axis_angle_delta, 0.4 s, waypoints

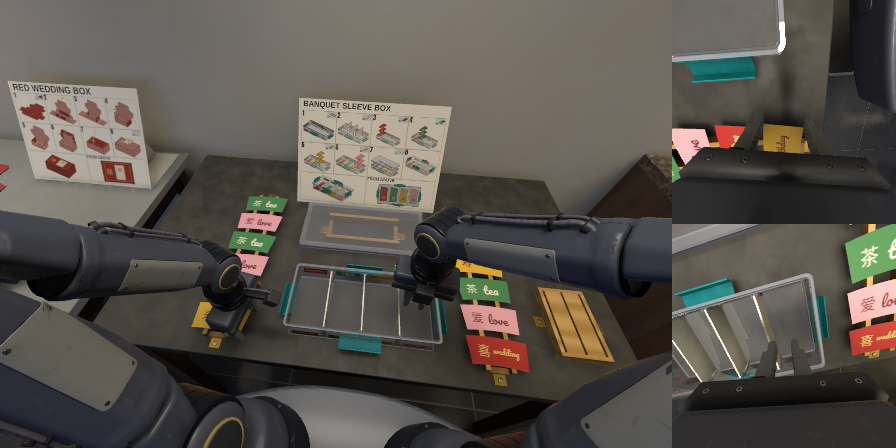R 345 -115 89, 0 0 -100, -15 -99 0, 20. L 277 239 33, 1 -1 -100, -99 14 -1, 58. Base. Camera 49 11 655, 65 9 -76, 13 -99 0

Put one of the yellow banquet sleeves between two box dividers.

right position: -2.2 -8.6 0.2; rotation: 0.00 0.00 -1.00 31.0; gripper: 6.0
left position: 1.8 -4.7 7.3; rotation: -0.20 -0.28 0.94 15.0; gripper: 5.3
base: 0.0 0.0 0.0
